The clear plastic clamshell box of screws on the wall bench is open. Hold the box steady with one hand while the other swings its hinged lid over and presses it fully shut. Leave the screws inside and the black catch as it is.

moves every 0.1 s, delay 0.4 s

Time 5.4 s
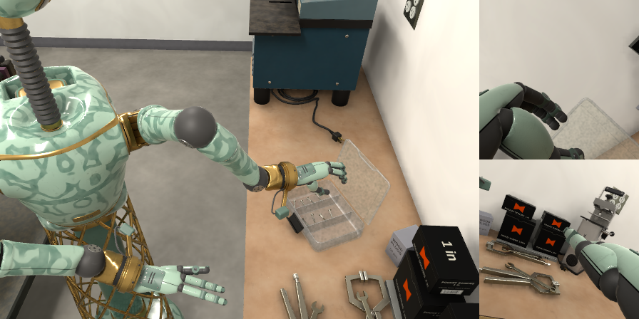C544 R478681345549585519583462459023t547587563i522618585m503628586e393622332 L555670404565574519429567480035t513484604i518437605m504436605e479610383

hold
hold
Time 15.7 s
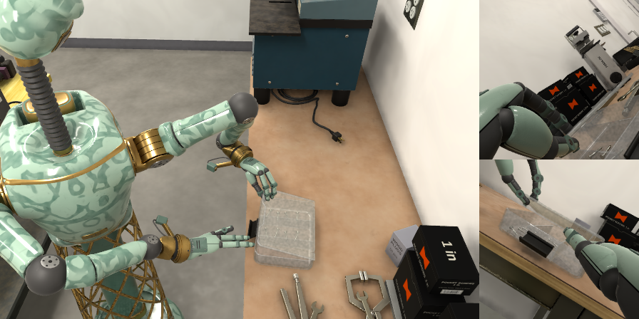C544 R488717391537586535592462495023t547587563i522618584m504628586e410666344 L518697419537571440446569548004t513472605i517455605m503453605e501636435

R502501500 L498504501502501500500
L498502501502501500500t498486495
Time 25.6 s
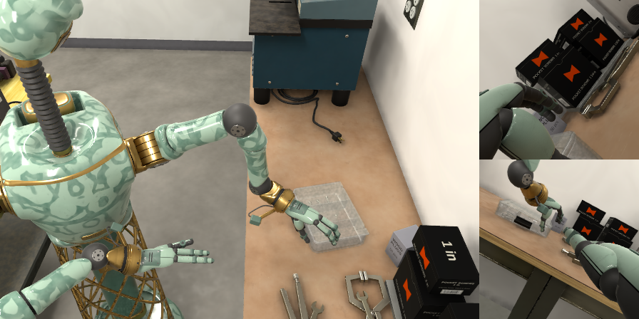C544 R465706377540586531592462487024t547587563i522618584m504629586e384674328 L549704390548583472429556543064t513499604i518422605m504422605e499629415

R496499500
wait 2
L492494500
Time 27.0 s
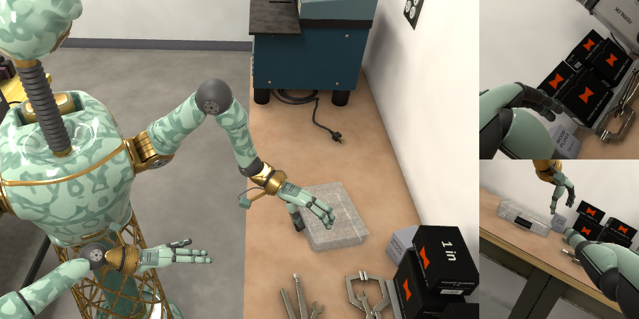C544 R464706377540586531592462487024t547587563i522618584m504629586e384674328 L542682389548583472429556543064t513499604i518422605m504422605e482611412

hold
hold
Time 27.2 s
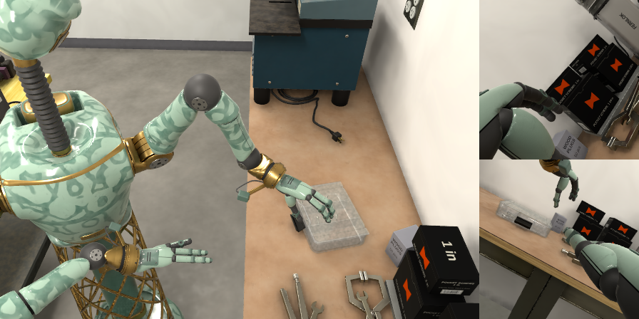C544 R464706377540586531592462487024t547587563i522618584m504629586e384674328 L542679389548583472429556543064t513499604i518422605m504422605e479609410

hold
hold
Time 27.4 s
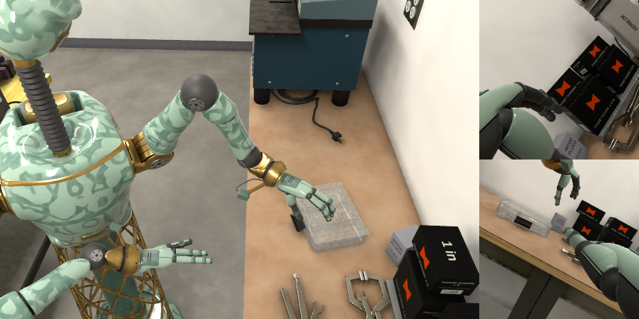C544 R464706377540586532592462487024t547587563i522618584m504629586e384674328 L542679389548583472429556543064t513499604i518422605m504422605e479609410

hold
hold
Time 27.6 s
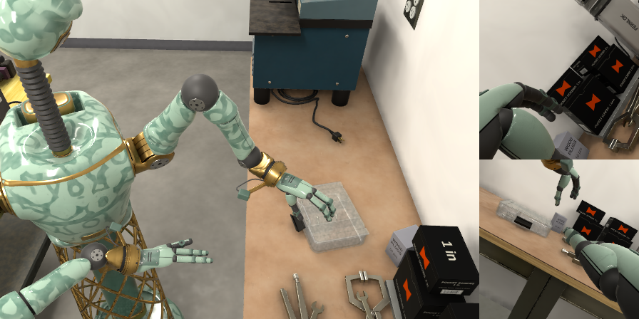C544 R464706377540586531592462487024t547587563i522618584m504629586e384674328 L542679389548583472429556543064t513499604i518422605m504422605e479609410

hold
hold
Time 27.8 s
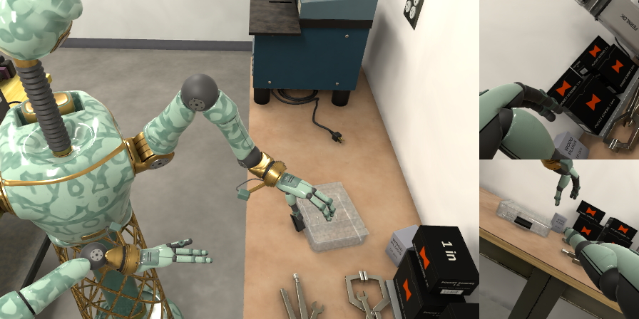C544 R464706377540586531592462487024t547587563i522618584m504629586e384674328 L542679389548583472429556543064t513499604i518422605m504422605e479609410

hold
hold
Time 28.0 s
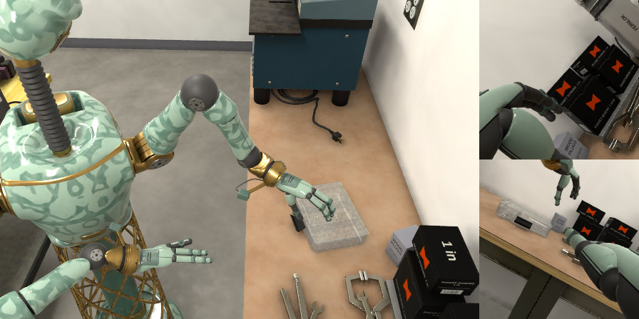C544 R464706377540586532592462487024t547587563i522618584m504629586e384674328 L542679389548583472429556543064t513499604i518422605m504422605e479609410

hold
hold
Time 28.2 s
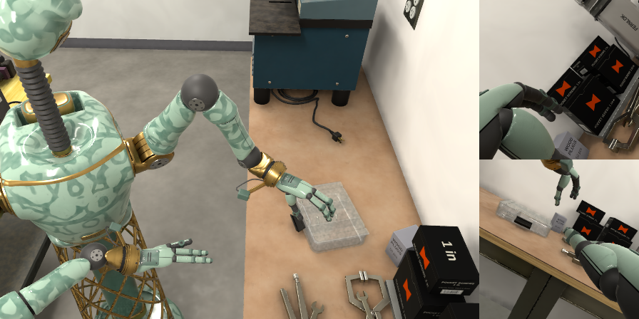C544 R464706377540586531592462487024t547587563i522618584m504629586e384674328 L542679389548583472429556543064t513499604i518422605m504422605e479609410

done
